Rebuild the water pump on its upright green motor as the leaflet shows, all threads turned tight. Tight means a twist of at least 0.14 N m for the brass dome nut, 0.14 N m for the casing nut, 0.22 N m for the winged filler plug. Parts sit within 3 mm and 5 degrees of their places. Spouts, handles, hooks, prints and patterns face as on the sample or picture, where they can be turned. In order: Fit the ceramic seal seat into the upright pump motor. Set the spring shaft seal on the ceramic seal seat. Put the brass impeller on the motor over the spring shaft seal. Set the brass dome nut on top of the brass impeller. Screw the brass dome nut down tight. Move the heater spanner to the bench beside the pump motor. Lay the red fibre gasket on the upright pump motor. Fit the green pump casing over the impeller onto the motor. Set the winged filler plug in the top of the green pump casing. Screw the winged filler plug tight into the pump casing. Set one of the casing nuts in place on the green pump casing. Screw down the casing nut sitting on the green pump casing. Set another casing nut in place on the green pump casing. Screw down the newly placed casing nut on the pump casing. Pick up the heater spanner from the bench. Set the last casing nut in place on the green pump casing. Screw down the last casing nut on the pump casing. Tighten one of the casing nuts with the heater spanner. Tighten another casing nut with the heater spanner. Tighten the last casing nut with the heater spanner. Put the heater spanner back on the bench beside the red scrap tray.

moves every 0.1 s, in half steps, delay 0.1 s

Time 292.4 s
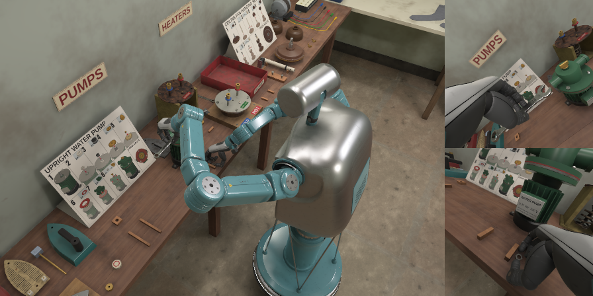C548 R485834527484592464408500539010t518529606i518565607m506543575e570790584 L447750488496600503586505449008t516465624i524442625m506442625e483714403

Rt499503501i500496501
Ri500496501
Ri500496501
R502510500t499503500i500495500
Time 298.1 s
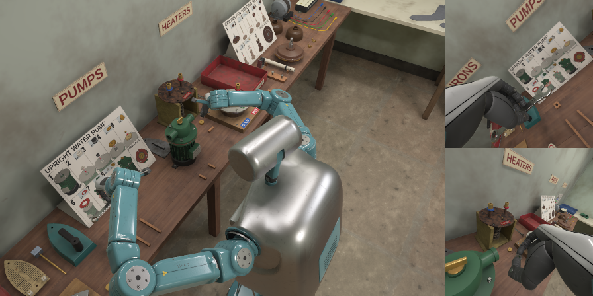C548 R472772548461592506514500599002t518534607i518557609m506545563e552753544 L405750420496600503586505450008t516465624i524442625m506442625e442714335

B500518501
hold
hold
hold
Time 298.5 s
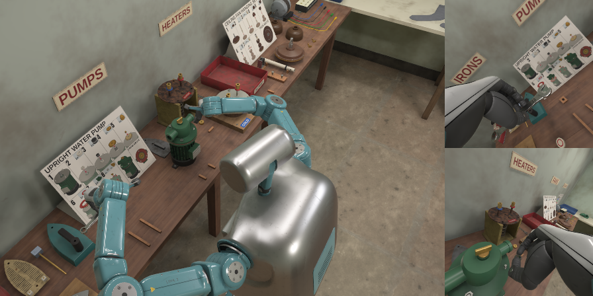C548 R467771540461592506513499599002t518534607i518557609m506545563e547753536 L400750412496600503587505450008t516465624i524442625m506442625e437714328

hold
hold
hold
hold
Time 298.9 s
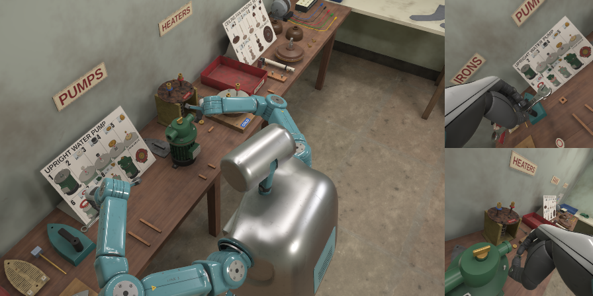C548 R468772541461592506513500599002t518534607i518557609m506545563e547753537 L401750413496600503587505450008t516465624i524442625m506442625e438714328

hold
hold
R500508500
R500516502
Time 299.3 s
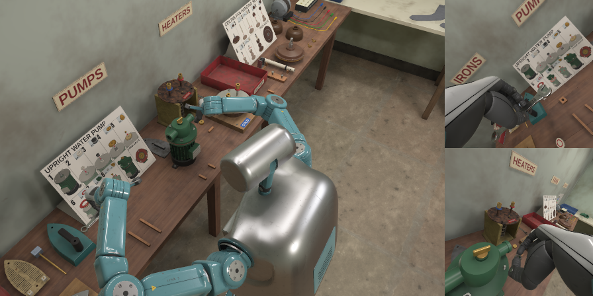C548 R468772541461592505513500599002t518534607i518557609m506545563e547753536 L401750413496600503587505450008t516465624i524442625m506442625e437714328

R500526502
R500534502
R500546502
R499552504
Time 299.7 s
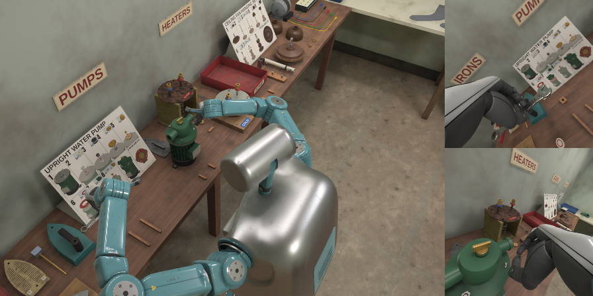C548 R468777542461592505514500599002t518534607i518557609m506545563e548755536 L401750413496600503587505450008t516465624i524442625m506442625e437714328

R499540504
R500522502
hold
hold
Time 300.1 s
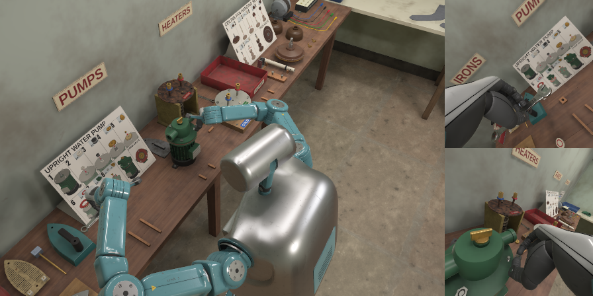C548 R468785542461592505513500599002t518534607i518557609m506545563e550759536 L401750413496600503587505450008t516465624i524442625m506442625e437714328

hold
hold
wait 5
R489504504
R481510507
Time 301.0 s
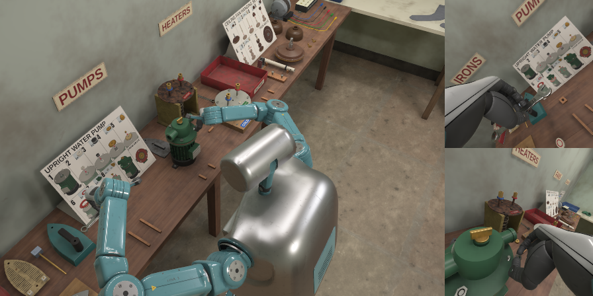C548 R467785542461592506513500599002t518534607i518557609m506545563e550759536 L401750413496600503587505450008t516465624i524442625m506442625e437714328

R481514507
R485514506
R493514503 Li497512496m500510496
R498512502
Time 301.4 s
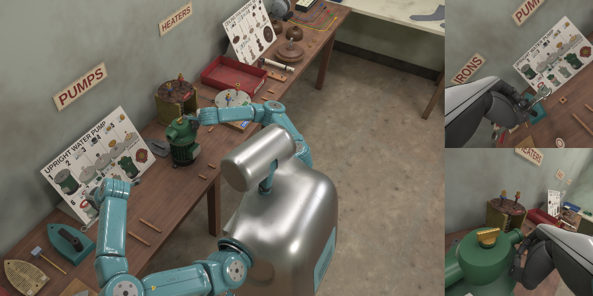C548 R464788544462592505513500599002t518534607i518557609m506545563e547760535 L401750413496600503587505450008t516465624i524442625m506442625e437714328

R500506500500506500500
R500502500500512500500i501495497
R500502500500520500500t500506497i501494496e478498496
R502502498500524500500t500507497i501493496
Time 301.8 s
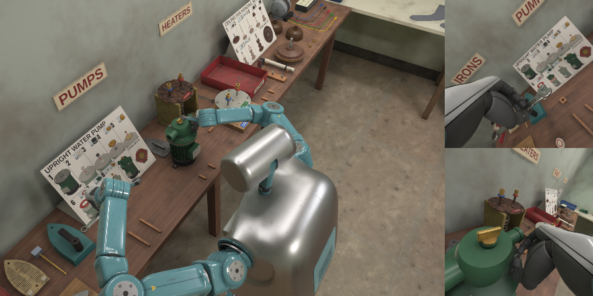C548 R463789544462592508519500598003t519534607i518557608m506545563e546761535 L401750413496600503587505450008t515465624i523442626m507442626e437714328

R504500499500516500500t500508496i502492495
R504498499t500507497i502493496
R506498499500502500500t500508496i502492495
Rt500509496i501491495
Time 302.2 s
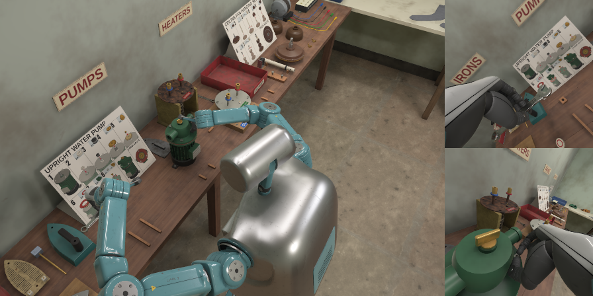C548 R464789544462592511528500596002t519534607i519557608m506545563e543761534 L401750413496600503587505450008t515465624i523442626m507442626e437714328

Rt500510495i501491494
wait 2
R502498500t500505498i501495497
R500498502t499500500i499500500
Rt500499500i500501500
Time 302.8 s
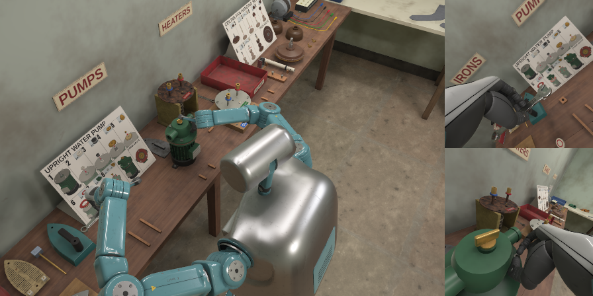C548 R464789544463592511529500596002t519534607i519557608m506545563e542761534 L401750413496600503587505450008t515465624i523442626m507442626e437714328

R500500502t500498500i500502500
R504504499t500497500i500503500
R511506496504500499500
R520504491509500497500
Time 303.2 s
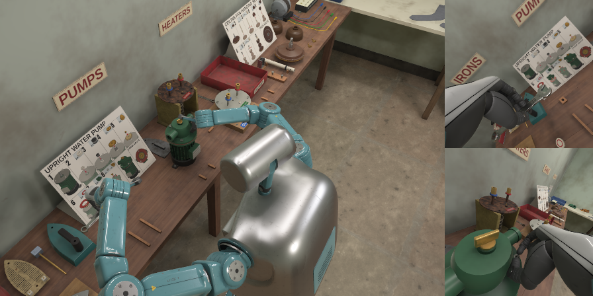C548 R464789544462592512529500596005t519532607i519559608m506545563e543761534 L401750413496600503587505450008t515465624i523442626m507442626e437714328

R526502490509500497500t499500500i499502500m500499503 Li499511496
R523500494t499502500m500499507
R515500496502500498500m500499508
Rm500499507
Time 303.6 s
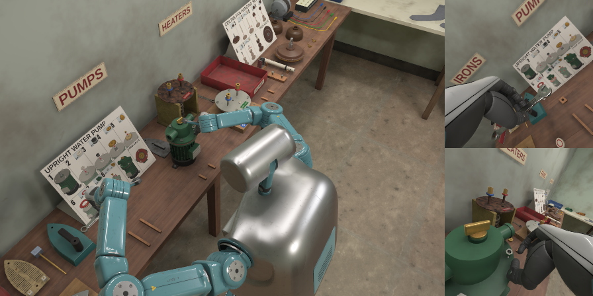C548 R469789542464592516529494596007t519531607i518561608m506544565e545762535 L401750413496600503587505450008t515465624i523442626m507442626e437714328

Rm500500502
Rt499501499m500500502
Rm500500502
Rm500500502
Rm500500502
hold
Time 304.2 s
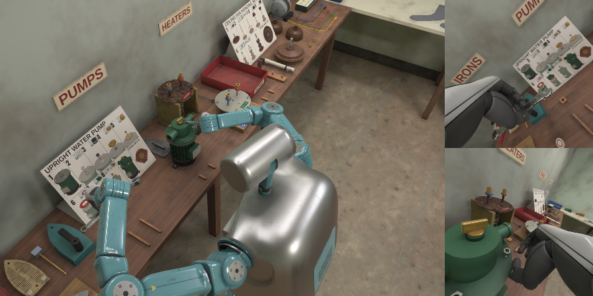C548 R470789542464592517529494596005t517533606i518562608m506543573e546761535 L401750413496600503587505450008t515465624i524442626m507442626e437714328

hold
R506504527
R506508550
R493506543
R474502512
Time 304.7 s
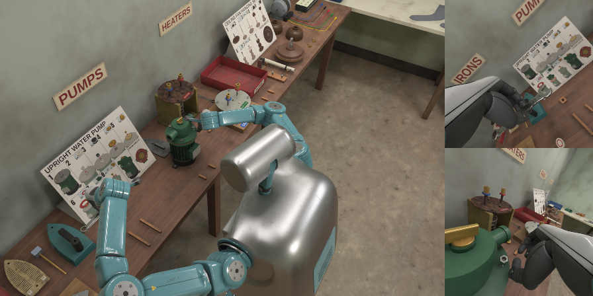C548 R470790549465592517529494595005t517533606i518562608m506543574e548761535 L401750413496600503587505450008t515465624i524442626m507442626e437714328

R460498449e451502488
R464498399e434502481
R486500411500498502500t503496502e459494489
R514502464e505484505
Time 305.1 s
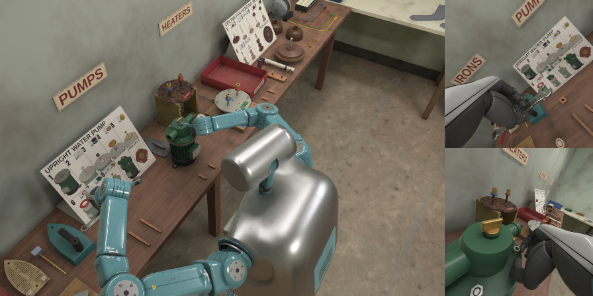C548 R464790537464592517529494595006t517534606i517566609m506543574e540761533 L401750413496600503586505450008t515465624i524442626m507442626e437714328

R535502546t501499501e552480519
R536502601e572484520
R512502585t499500501e541488511
R479498529t499500500
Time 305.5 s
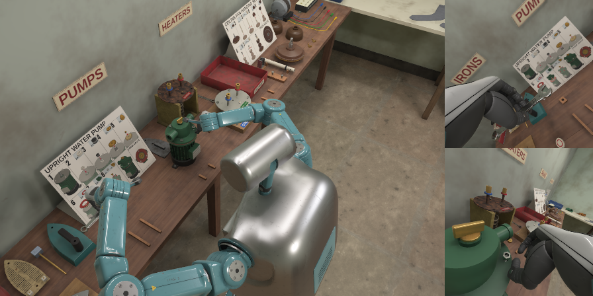C548 R470791548464592516529494596005t518532607i518562608m506543574e548758536 L401750413496600503587505450008t515465624i524442626m507442626e437714328

R462498449
R464498397
R484500410t503497502e454500486
R512502463e499482504
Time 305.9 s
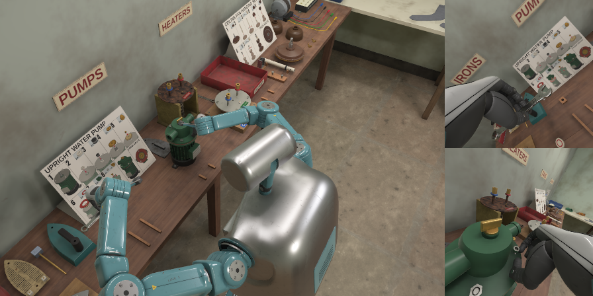C548 R464790537464592516529494596006t517533606i517566609m506543574e541759534 L401750413496600502586505450008t515465624i524442626m507442626e437714328

R535502546t501502499i501497498e550480518
R538502602t500499500i500499499e572484520
R512502585 Lt503480493m498511495
R479498527
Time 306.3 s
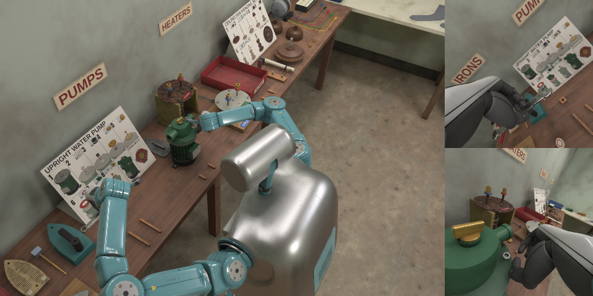C548 R470791548464592516529494596004t518533606i518561607m506543574e548756536 L401750413496600503587505450008t515465624i524442626m507442626e437714328

R460498449
R464500399
R484500410
R512502463
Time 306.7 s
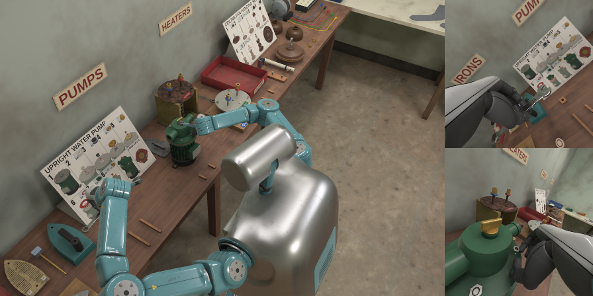C548 R464790537464592516529494596006t517533606i517565609m506543574e541757534 L401750414496600502586505450008t516466624i524442625m506443625e437714328

R533502546e548488516
R538500602i500499500e572480520
R512500585t499500501
R479500527
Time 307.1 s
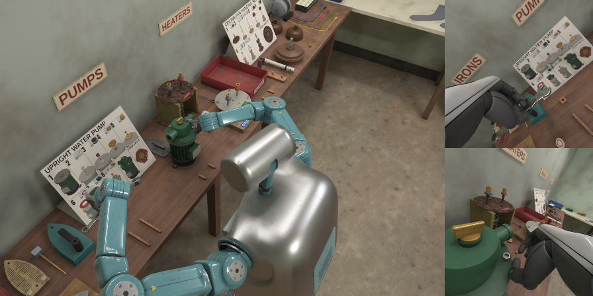C548 R470790548464592516529494596005t518532606i518562608m506543574e548756536 L401750413496600503587505450008t516466624i524442625m506443625e437714328

R462500449
R464498399
R484500410 Lt501479492i498510496m500509495
R512504461t502498501e498500500
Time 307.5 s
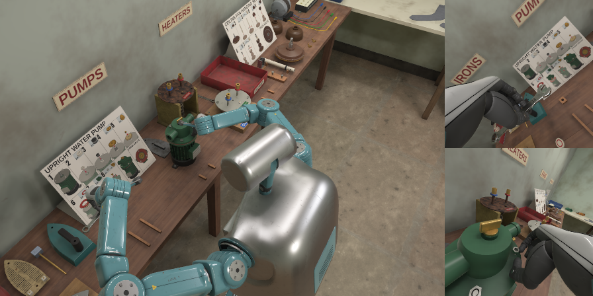C548 R464790537464592516529494596005t517534606i517565609m506543574e541757534 L401750414496600502586505450008t516466624i524442625m506443625e437714328

R533502546e548488516
R538502602e572486520
R512502585
R479498527
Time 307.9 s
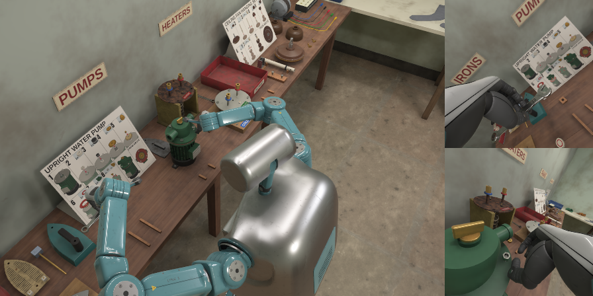C548 R470791548464592516529494596005t518532607i518562608m506543574e548756536 L401750413496600503587505450008t516466624i523442625m506443625e437714328

R460498449
R462498397
R482500410e452506486
R512502463
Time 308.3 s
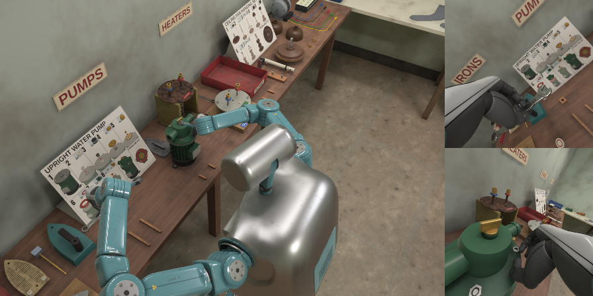C548 R464790537464592516529494596006t517534606i517565609m506543574e541757534 L401750414496600503586505450008t516466624i523442625m506443625e437714328

R535502546
R538502602t499499500
R510502585
R479498527
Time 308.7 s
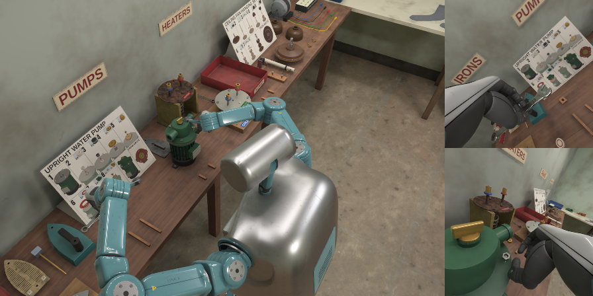C548 R470791548464592516529494596005t518532607i518562608m506543574e548756536 L401750413496600503587505450008t516466624i523442625m506443625e437714328

R460498447e449500488
R464500397e430504480
R484500410t503497502
R512502461
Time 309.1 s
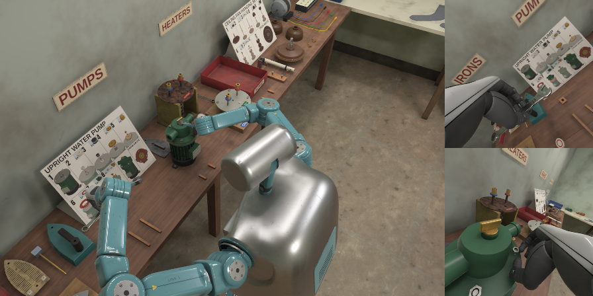C548 R465790537464592516529494596006t517533606i517566609m506543574e541756535 L401750413496600503586505450008t516466624i523442625m506443625e437714328

R533502544
R538502602
R510502585
R479498529
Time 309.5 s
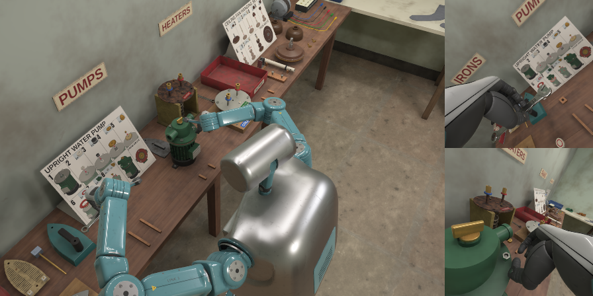C548 R470791548464592516529494596005t518533606i518562608m506543574e548756536 L401750413496600503587505450008t516466624i523442625m506443625e437714328

R460498449e447502487
R462498397e428506480
R484498410
R512504461
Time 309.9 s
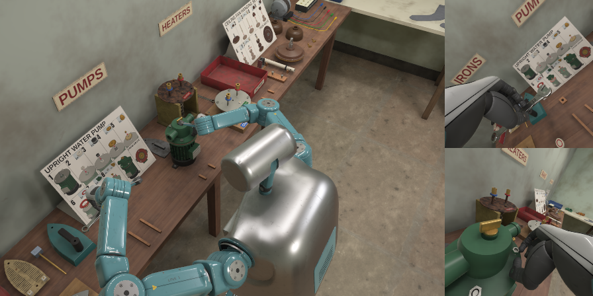C548 R465790538464592517529494595007t517533606i517569610m506543574e541757534 L401750414496600502586505450008t516466624i523442625m506443625e437714328

R532502540i501494498
R536502599i500499499
R510502585t499500500
R479500529
